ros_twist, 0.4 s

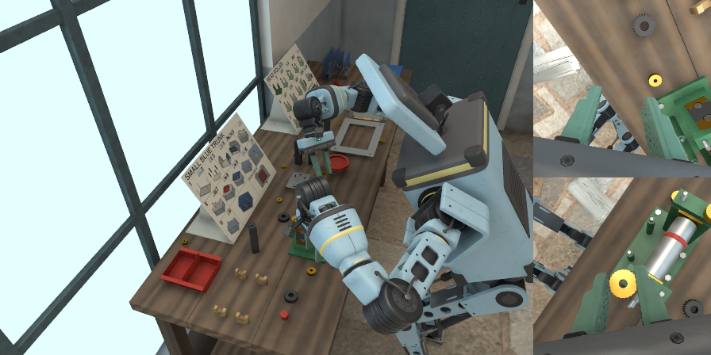R 440 92 229, -37 38 -85, 70 71 0, 26. L 379 401 200, -1 0 -100, 72 -70 -1, 42. Base. Camera 153 1147 1083, 33 -71 -62, -93 -37 -7

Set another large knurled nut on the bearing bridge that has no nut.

right_twist: {linear: {x: 0.000, y: 0.000, z: 0.000}, angular: {x: 0.00, y: 0.00, z: 0.00}}
right_gripper: {position: 0.016}
left_twist: {linear: {x: 0.000, y: 0.000, z: 0.000}, angular: {x: 0.00, y: 0.00, z: 0.00}}
left_gripper: {position: 0.042}
cmd_vel: {linear: {x: -0.010, y: 0.062}, angular: {z: -0.001}}
